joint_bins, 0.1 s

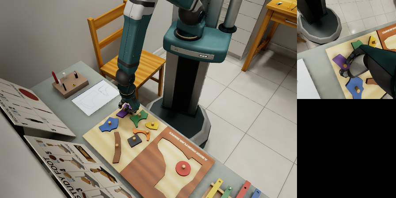R joints 20 44 115 20 -115, 446 -179 34, 6 -60 -80, -8 80 -60, 8, tips 15 28 124, 19 59 108, 6 43 74. Torso joints 629. Base. Camera 975 164 814, -61 -25 -75, -38 93 0

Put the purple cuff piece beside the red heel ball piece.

128 128 128 128 128 4 128 128 128 128 128 128 128 128 128 128 128 128 128
